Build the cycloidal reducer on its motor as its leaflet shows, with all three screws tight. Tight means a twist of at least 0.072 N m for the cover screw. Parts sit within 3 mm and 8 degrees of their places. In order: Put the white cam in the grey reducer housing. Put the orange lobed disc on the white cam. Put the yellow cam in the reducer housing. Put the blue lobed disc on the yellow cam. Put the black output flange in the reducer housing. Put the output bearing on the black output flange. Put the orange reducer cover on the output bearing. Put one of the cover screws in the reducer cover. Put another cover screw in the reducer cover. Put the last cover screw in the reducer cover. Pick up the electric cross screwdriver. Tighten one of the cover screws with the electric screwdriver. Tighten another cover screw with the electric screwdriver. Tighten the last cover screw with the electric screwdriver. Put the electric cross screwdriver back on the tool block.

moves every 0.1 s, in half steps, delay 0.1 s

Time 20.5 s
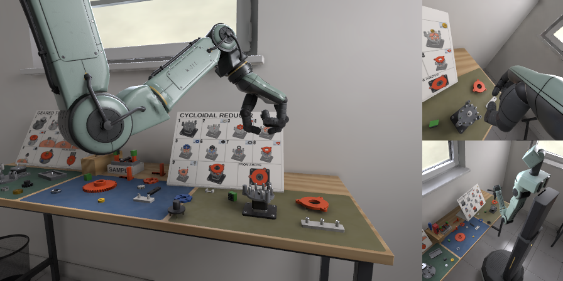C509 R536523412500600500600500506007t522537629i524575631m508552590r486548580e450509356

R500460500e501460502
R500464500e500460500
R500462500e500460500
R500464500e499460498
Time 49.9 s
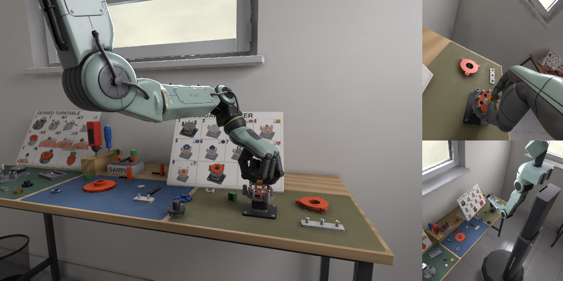C509 R534558412500600500580500440005t522537629i524570631m508553578r486551570e451492361

R500504500
R502508499
R500508497m500500502r500499501
R500506500
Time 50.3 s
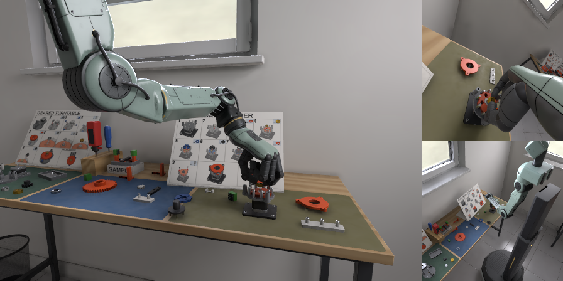C509 R534560412500600500580500441005t522537629i524570631m508553580r486550572e452492362

R500506500
R500506500
R500508500
R500508500
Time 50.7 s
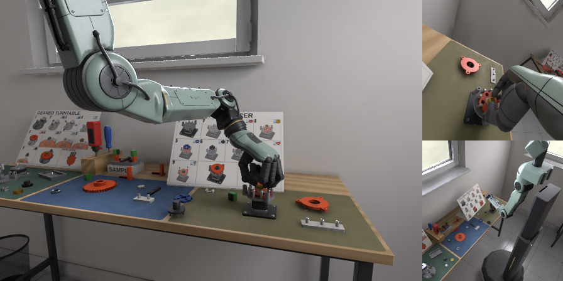C509 R534561412499600500580500441005t522537629i524570631m508553582r486549572e452492362

hold
R500504500
hold
Rt501504498m500500499
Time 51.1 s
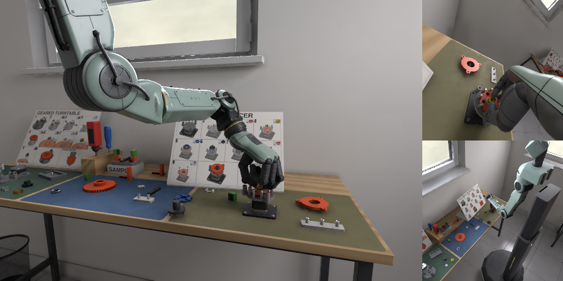C509 R534562412500600500580500441005t522537629i524570631m508553582r486549572e452492362

R500500500i501496498m500500498r500501499
Rm500500497r500501498
hold
Rr500500498
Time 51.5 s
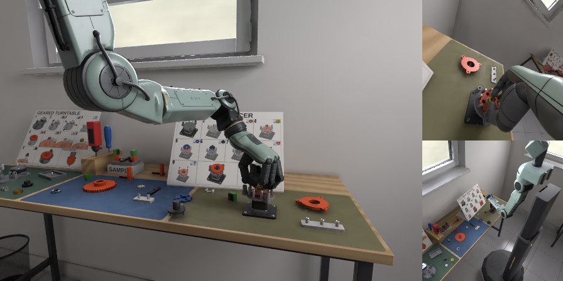C509 R534562412499600500580500441005t522537629i524570631m508553580r486550571e452492362

Ri500497498
Rt500502499i500499499r500501500
Rt500499500i500501500r500500501
hold
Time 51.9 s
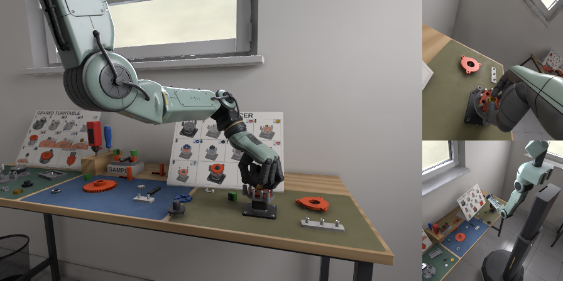C509 R534562412499600500580500441005t522538629i524570631m508553579r486551570e452492362

Rt500498500i500501500
Ri500502500
Rt500497500i500502500
Ri500502500
Rt500497501
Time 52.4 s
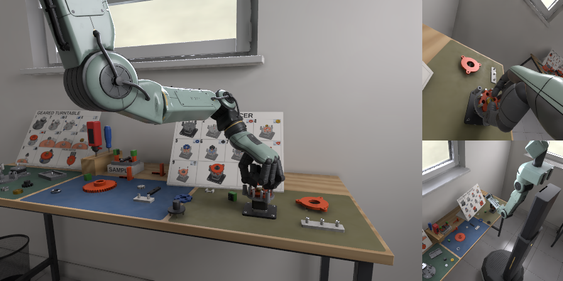C509 R534562412500600500580500441009t522535628i524573631m508553579r486550571e452492362

R500496500
R500490500t500498501
R499474498t500500501i500501500m500500502r500499502
R497460500t500502500i499502500m500500506r500499505
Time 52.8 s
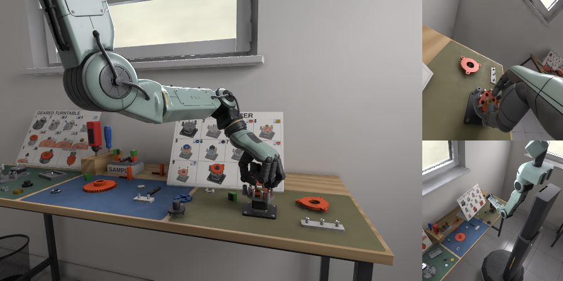C509 R534559412500600500580500441011t522533629i524574631m508553580r486550571e451492361

R498468501t500504500m500500507r500499506
R500488500t500503499m499500507r500499506
hold
hold
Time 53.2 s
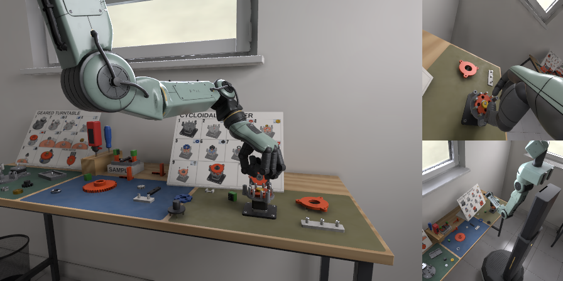C509 R534555412500600500580500441008t522537629i523576631m508552588r486548578e451492361

R480496507500496500500t500499500i500501500m500500502r500500501
R455494517500492500500t500495500i499505500
R430498526499486498500t500492500i499508499
R411502536500482500500t500490500i499510499
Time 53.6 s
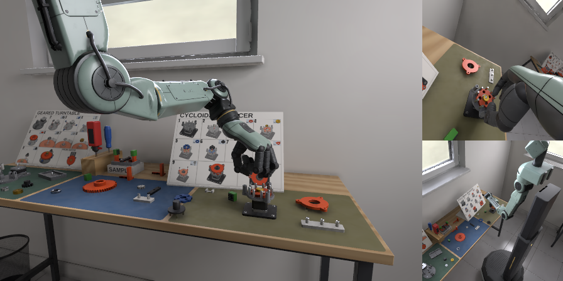C509 R525554415500600499584499446015t522533629i523580631m508552590r486548579e447493358

R404506539501480502500t500489502i499510501
R404506539501480502500t499491504i498509504
R402506540501480502500
R402508540501478502500
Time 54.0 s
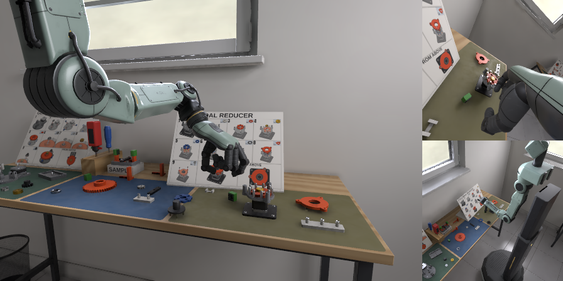C509 R504555424501600500591499459032t521521632i521592634m508552590r486548579e440494353

R402514540500478503500
R404522539500480503500
R416538535501480502500
R434554528502482503500
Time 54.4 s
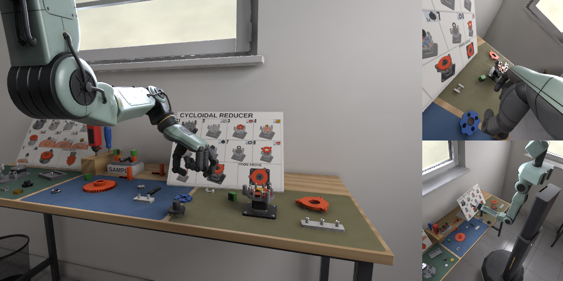C509 R483560432502600499597498474033t521520633i521593634m508552590r486548579e438495351

R459560516501486504500
R485554507500492503500
R497532502
R500510500
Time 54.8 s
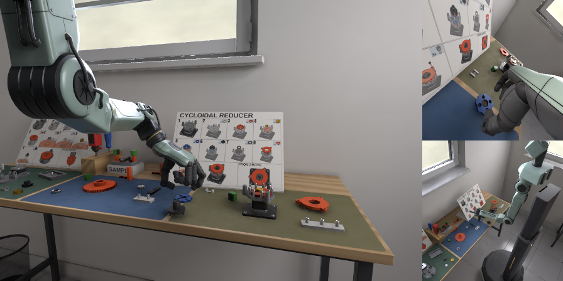C509 R478571434501600499598499481033t521520633i521593634m508552590r486548579e437494352

hold
hold
R498518501501498502500
R498534501503496500500
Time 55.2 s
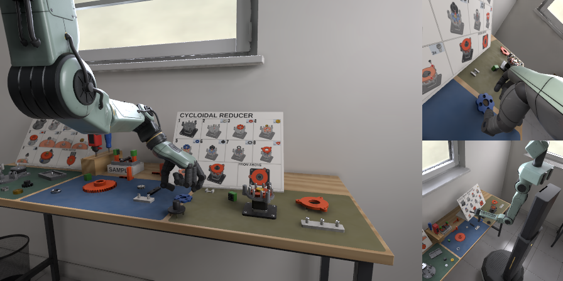C509 R477572434500600500598500481033t521520633i521593634m508552590r486548579e437494352

R500534500
R499524498
R500512500
R500504500501500502500
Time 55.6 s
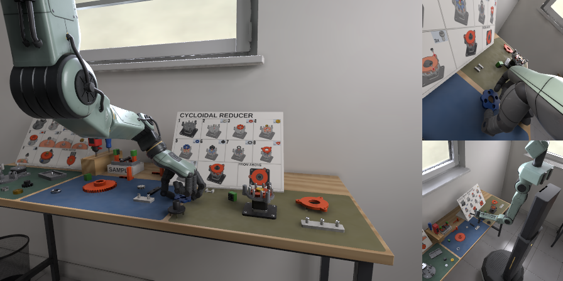C509 R477578434500600500598500482033t521520633i521592634m508552590r486548579e437494353

hold
hold
Rt501502496i501498497
Rt501505496i501495496
Rt501505497i501495497
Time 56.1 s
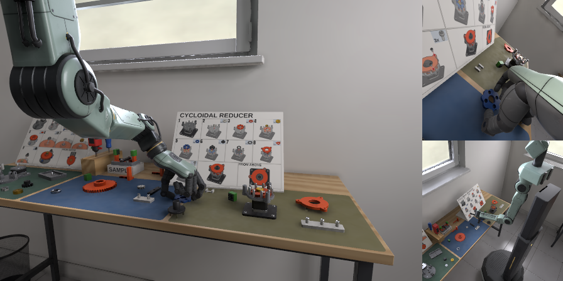C509 R477578434499600501598501482031t522522631i521591632m508552590r486548579e437494353

Rt500502500i501495499
Rt499500501i500498499m500500499
Rt499503501i500496499m500500497r500500498
R500498500t500506500i501494499m500500496r500500496
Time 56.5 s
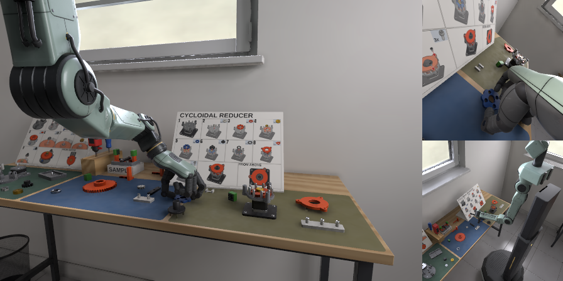C509 R477578434499600501598501482029t522522630i522590631m508552589r486548579e437494353

R500492500m500500496
R500484500t500506498i501494498m500500496r500500496
R500474500m500500496r500500497
R502464499m500500496r500500497
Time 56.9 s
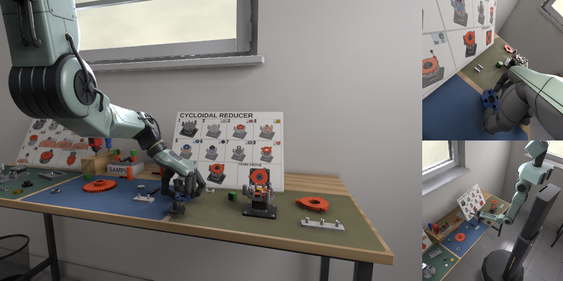C509 R477575434499600501598501482029t522523631i522589631m508552584r487549574e437494352

R509444498500508500500m500500496r500501497
R518426494499514498500
R539426485499518498500m500500497r500501497
R562436475498520501500m500501497r500501497
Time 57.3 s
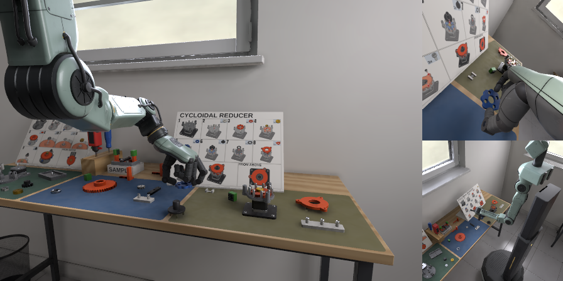C509 R480562433500600501597500476029t521522631i522589631m508553579r486549571e437495351

R581452468498522501500
R592468465499522498500
R593484464499520498500t501506498m500501499r500502499
R593494464499520498500
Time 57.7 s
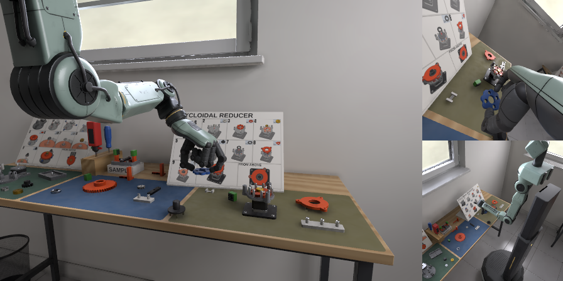C509 R498553426499600501592501461030t522522631i522589631m508554577r486550568e440494353

R595498462499522498500
R596498461500522497500
R592500462500520497500
R586500467499518498500
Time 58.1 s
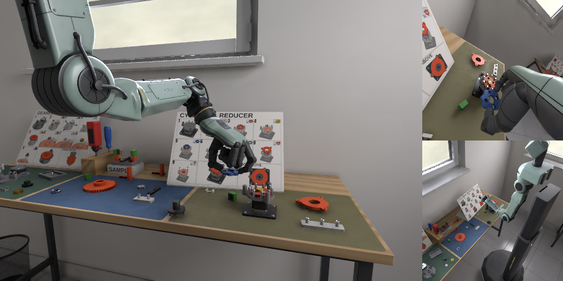C509 R519552418499600501585502447030t522522631i522589631m508554576r486552567e446493358

R571506471499516498500
R554512479498512497500
R529520488498508497500
R509526495i500495499
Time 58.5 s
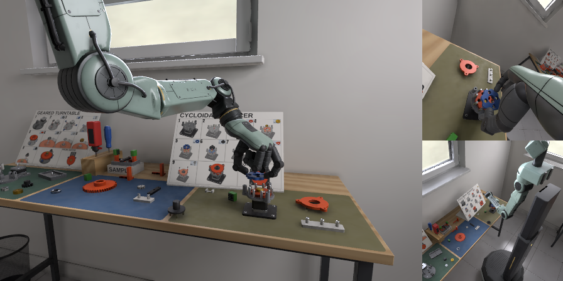C509 R533554412499600501579501438030t522522630i522589631m508554576r486552567e451492362

R500518500
R500506500502500499500
hold
R500500500
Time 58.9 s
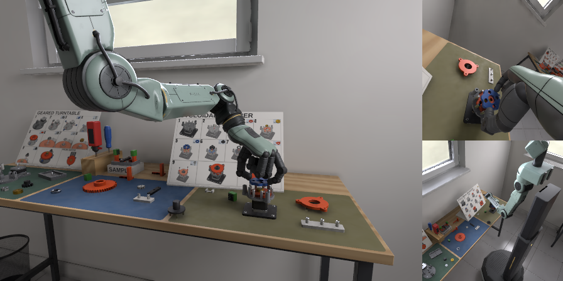C509 R533557412500600501578501438030t522523630i522589631m508554576r486552567e451492362

hold
R500504500500498500500
R500508500500496500500
R499506498
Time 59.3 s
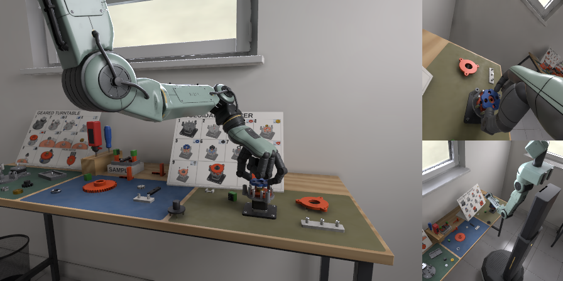C509 R533558412500600501579501439030t522523630i522589631m508554576r486552567e451492361

R499504498
R500506500
R500508500
R500508500
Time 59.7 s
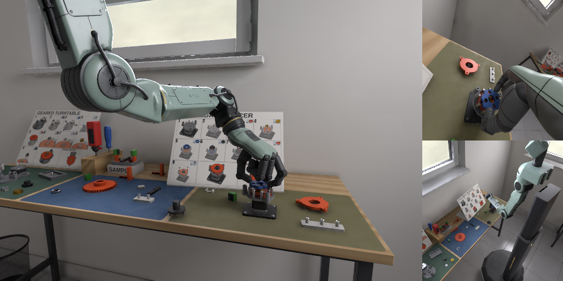C509 R533559412500600501579501439030t522523630i522589631m508554576r486552567e451492361

R500508500
R500506500
hold
hold
Rt500503499i501497499
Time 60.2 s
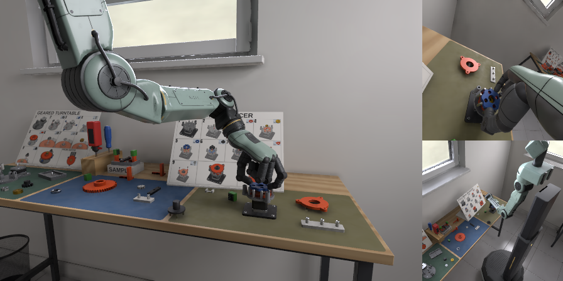C509 R533561412500600501579501439030t522523630i522590631m508554576r486552567e451492361

Rt500499500i500499500
R500496500t500499501i500501501
R500490500t499499502i499501502
R500476500t500499502m500500501r500500501
R500462500t500499501i500501501m500499506r500498505
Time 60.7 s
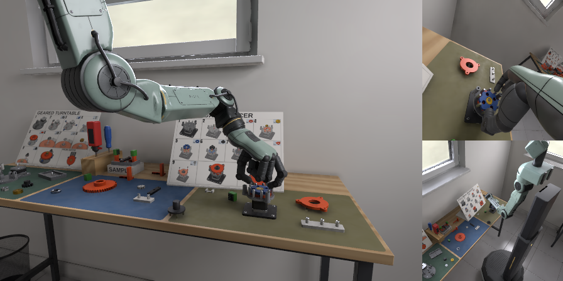C509 R533558412500600501579501439032t522522632i521591633m508554576r486552568e451492361

R500464500t500499500m500500507r500499506
R500482500m500500507r500499506
Rt499500500m500500506r500499506
Rt499500500m500499505r500498505
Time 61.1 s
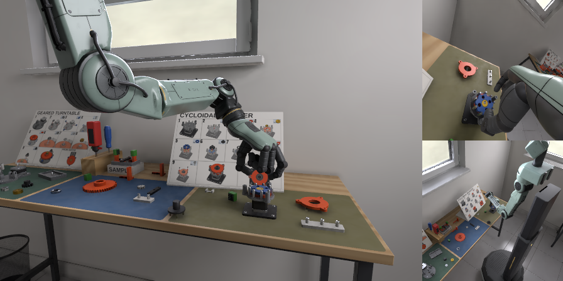C509 R533553412500600501579501439033t522521632i521591633m508554585r487550575e451492361

Rm500499504r500498504
R489498499t501504497i501497497m500499503
R472494496500498500500t501507497i501494497
R449496496500496500500t501510498i501491498r500500501
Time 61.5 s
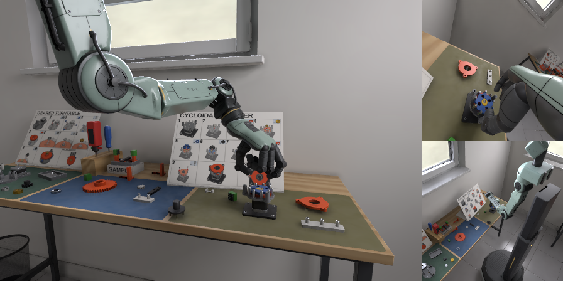C509 R530553412500600501580501439027t522525630i522588631m508552590r487548579e449493359

R425502495500496500500t500509499i500494499
R408508492498496501500i500495500
R405508492498496501500t500495499
R407508494498496501500t501496499i501495499m500500498r500500498
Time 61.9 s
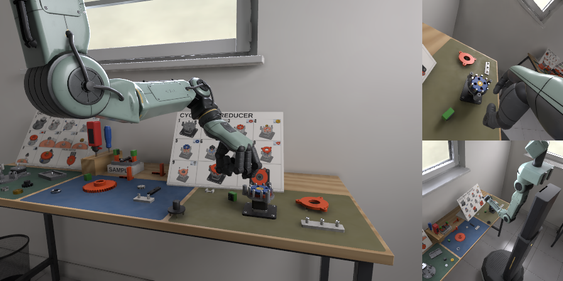C509 R512553410501600500581500442016t522532629i523581631m508552590r487548580e440495350

R404508493498496501500t500498500i500498500m500501500r500500499
R404508493500494503500t500503500m500500501r500500501
R404510493t500504501m500500501r500500501
R407514494500496503500t500501500i500499500
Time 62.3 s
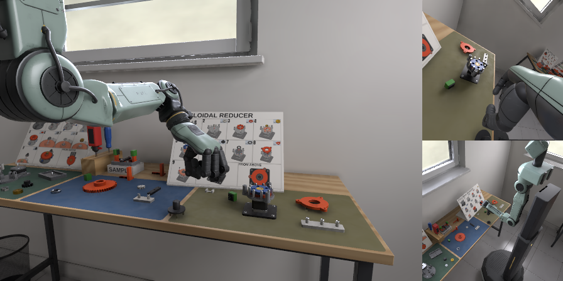C509 R491555408501600500583499445016t522531629i523579631m508552590r487548580e435495340

R414518493500494503500t500502499i500497499m500500498r500500498
R435528494t500502500i500501500m500501500r501500500
R463540498i500501500m500500501r500500501
R486536501m500500501r500500501
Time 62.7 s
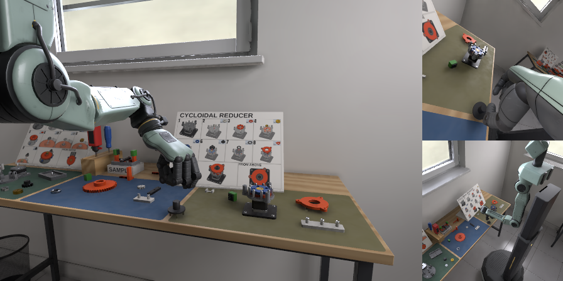C509 R477561407501600500585499447014t522533629i523579630m508553589r487548580e435494335

R497518502
hold
hold
hold
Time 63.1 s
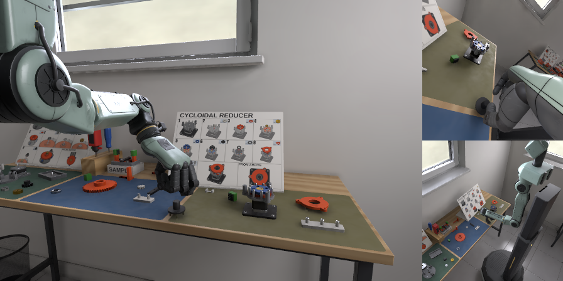C509 R476563407500600500585500447013t522534629i523579630m508553590r487548580e435494336

R499516498500498500500
R497530500
R497532500
R498528501
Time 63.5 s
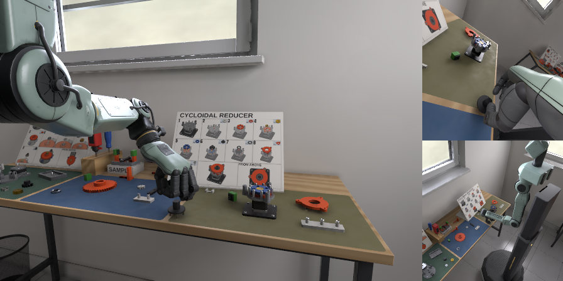C509 R476568407500600499585500448013t522534629i523579630m508553590r487548580e435495336

R500524500
R500518500
hold
hold
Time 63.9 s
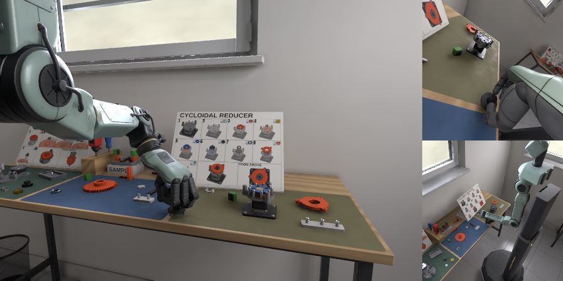C509 R476572407500600500585500448013t522534629i523579630m508553590r487548580e435495337

R499500498
hold
R500500500t500502500i500498500
Rt500505500i501495500
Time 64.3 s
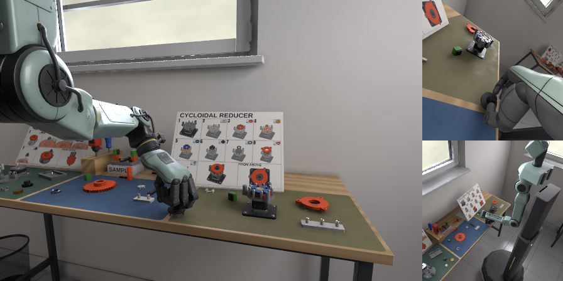C509 R476572407500600500585500448012t522534629i523579630m508552590r487548580e435495337

hold
Ri501495500
Rt500499500i500495500
Rt500498499i500499499
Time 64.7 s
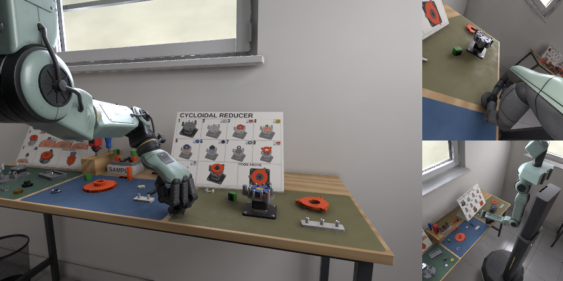C509 R476572407500600500585500448006t522537629i524573631m508552589r487548580e435495337

Rt500502498i500497498m500500497r500500497
Rt501506497i501496497m500500496r500500496
hold
R500492500t501507498i501494498m500500496r500500496
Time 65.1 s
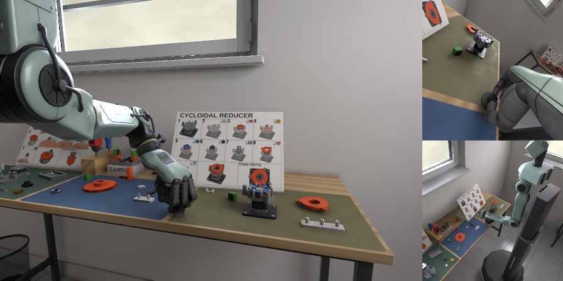C509 R476572407500600500585500448005t523538628i524572629m508553586r487548576e435495337

R500484500m500500496
R500474500m500500496r500500497
R502464499t500507498i501493498m500500496r500501497
R508444501m500500496r500501497
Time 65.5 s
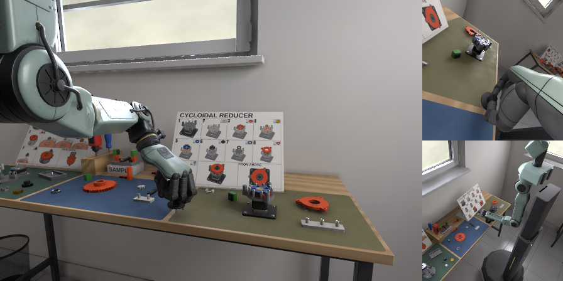C509 R476567407500600500585500448005t523538628i524572630m508553581r487549572e435494336

R520426503500498500500
R541426504t501507497i501493497m500501497r500501497
R565436506
R583452507
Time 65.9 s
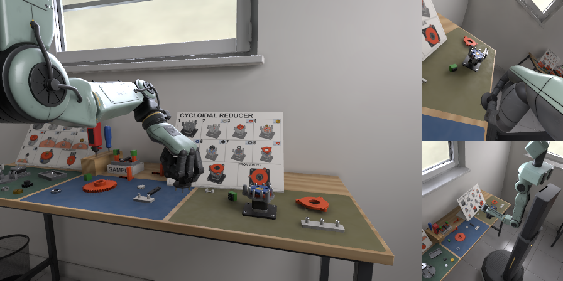C509 R484551408499600500586501449005t522538628i524572631m508554577r487550569e435495337

R593468506499498498500m500501499r499502499
R599484507
R600494509
R600498509
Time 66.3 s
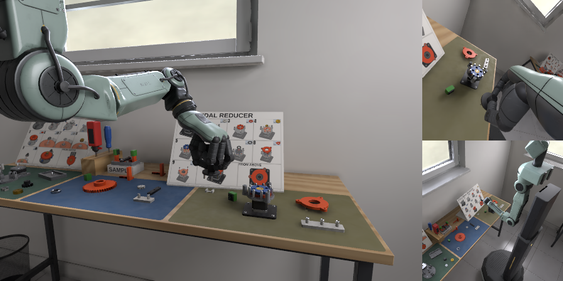C509 R505547410499600500586501449006t522539628i524572631m508554576r486552568e437495346

R600498506500498497500
R596500507
R589502507
R575506505
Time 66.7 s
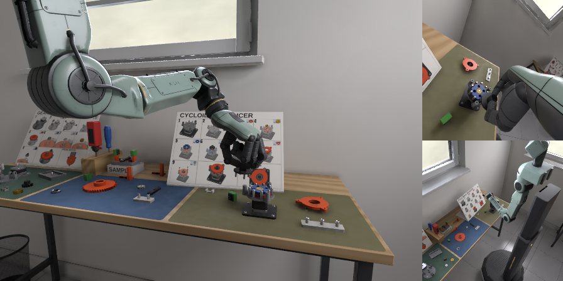C509 R526547411499600500587501450006t522539628i524572631m508554576r486552568e445494355

R556512504
R530520502
R508526501499498498500
R498518501
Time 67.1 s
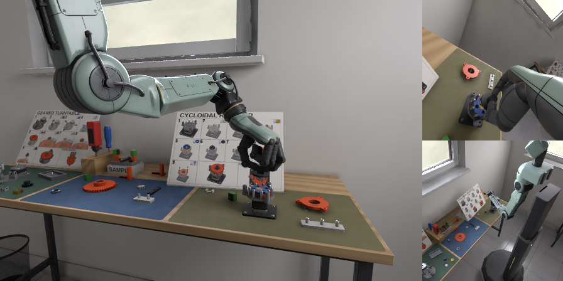C509 R534551412499600499587500451006t522539628i524572631m508554576r486552568e449493359

R498506501
hold
hold
R497506500502500499500
R497510500
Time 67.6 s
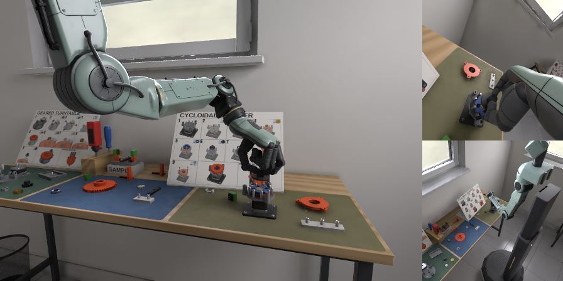C509 R534552412500600499587500451006t522539628i524572631m508554576r486552568e449493358

R497512500
R499512498
R500512500
R500510500
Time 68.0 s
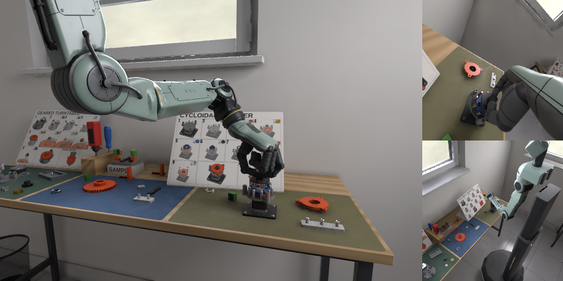C509 R533555412500600500587500451006t522539628i524572631m508554576r486552568e449493358

R500508500
R500508500500498500500
R500504500500486500500
R502500499500472500500
